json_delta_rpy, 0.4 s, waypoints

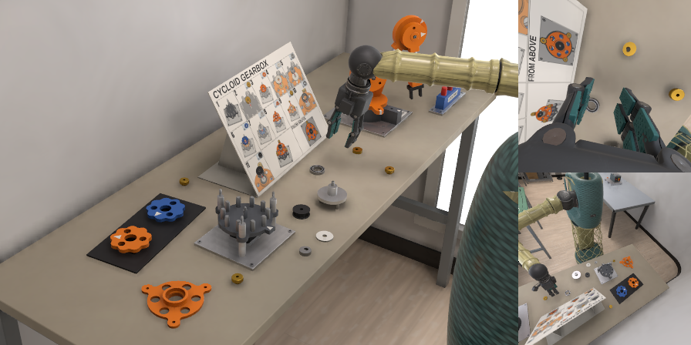R 754 -537 947, 22 -1 -97, -97 -8 -22, 47. Base. Camera -121 1034 1888, 51 -69 -51, -80 -60 1

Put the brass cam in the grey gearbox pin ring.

{"arm": {"position": {"x": 3.2, "y": -97.9, "z": -52.4}, "rotation": {"roll": 1.1, "pitch": 12.3, "yaw": -23.6}}, "base": {"forward": 0.2, "left": 0.0, "turn_left": 0.0}}
